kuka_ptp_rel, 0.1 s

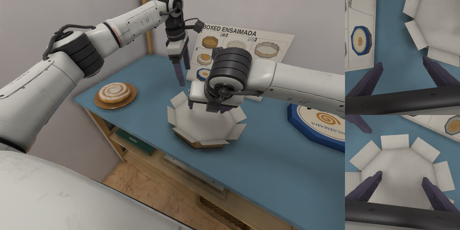R joints 93 13 -87 103 -118 88 81, 506 33 102, 52 8 -85, 17 -99 1, 104. L joints 92 23 -76 53 -94 88 -56, 658 168 127, 20 -19 -96, -98 -9 -18, 104. Torso joints 327. Base. Camera 144 29 434, 63 24 -74, 36 -93 0

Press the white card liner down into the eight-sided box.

R: PTP_REL {A1 0.02, A2 -0.20, A3 0.02, A4 -0.35, A5 0.03, A6 0.05, A7 -0.01}
L: PTP_REL {A1 0.02, A2 0.00, A3 0.02, A4 -0.07, A5 0.02, A6 0.01, A7 0.17}
